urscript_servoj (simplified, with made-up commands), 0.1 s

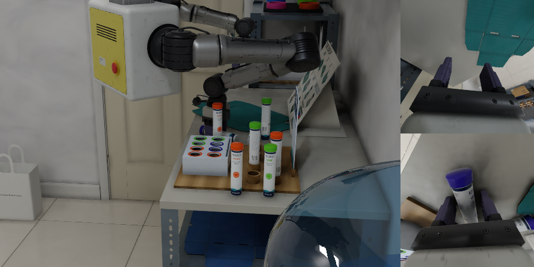R joints 89 22 -126 139 60 -67 12, 258 -87 877, 0 1 -100, 93 36 0, 52. L joints 96 36 -106 85 99 -80 -40, 589 220 1003, -5 0 -100, -100 -6 5, 59. Torso joints 356. Base. Camera -741 -1607 1528, 49 80 -34, 85 -52 0
right: servoj([1.5544, 0.3813, -2.2078, 2.4184, 1.0459, -1.1619, 0.2063])
right: rq_move(114)
left: servoj([1.6813, 0.6356, -1.8566, 1.4800, 1.7227, -1.3952, -0.7016])
left: rq_move(94)
set_torso([0.356])
set_base([0.000, 0.000, 0.0000])

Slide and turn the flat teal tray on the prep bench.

right: servoj([1.5670, 0.3850, -2.2004, 2.4267, 1.0610, -1.1635, 0.2034])
left: servoj([1.6759, 0.6252, -1.8555, 1.4778, 1.7202, -1.3914, -0.6929])
set_base([0.000, 0.000, 0.0001])
